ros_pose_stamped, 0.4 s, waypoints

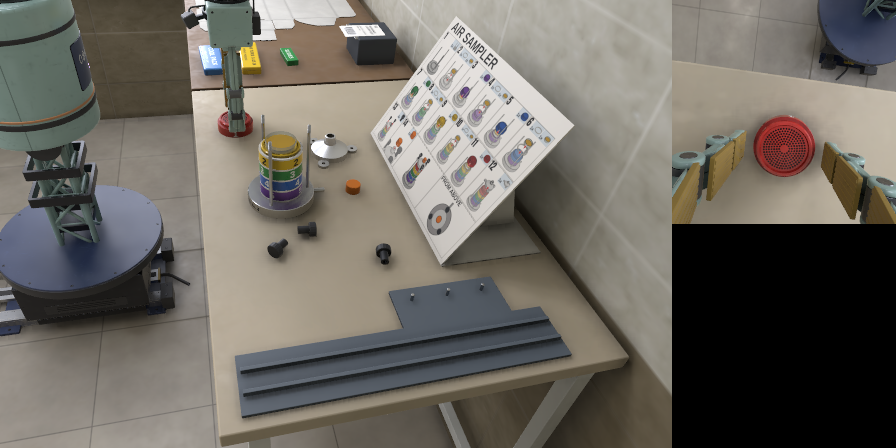R 487 -327 48, 0 0 -100, 0 100 0, 94. Base. Camera 430 -1360 632, 22 72 -66, 97 -23 7
pose: {position: {x: 0.4872, y: -0.3268, z: 0.0484}, orientation: {x: 0.002, y: -1.000, z: -0.002, w: 0.001}}
gripper: {position: 0.0943}
base: {forward: 0.0000, left: 0.0000, turn_left: 0.000}

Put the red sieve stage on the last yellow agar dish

pose: {position: {x: 0.4877, y: -0.3267, z: 0.0292}, orientation: {x: 0.002, y: -1.000, z: -0.002, w: 0.000}}
base: {forward: 0.0000, left: -0.0001, turn_left: 0.000}
